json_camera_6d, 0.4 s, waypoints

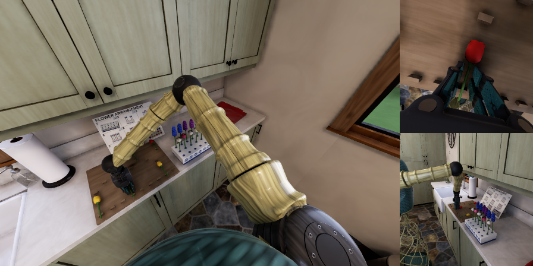R -405 319 768, 0 77 64, 77 -41 49, 22. Base. Camera 770, 0 -77 -64
{"arm": {"position": [-0.405, 0.319, 0.768], "rotation": [-0.634, -0.497, 0.592, 0.773, -0.407, 0.486], "gripper": 0.022}, "base": [0.000, 0.000, 0.000]}

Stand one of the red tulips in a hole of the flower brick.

{"arm": {"position": [-0.405, 0.319, 0.768], "rotation": [-0.634, -0.498, 0.592, 0.773, -0.407, 0.486], "gripper": 0.000}, "base": [0.000, 0.000, 0.000]}
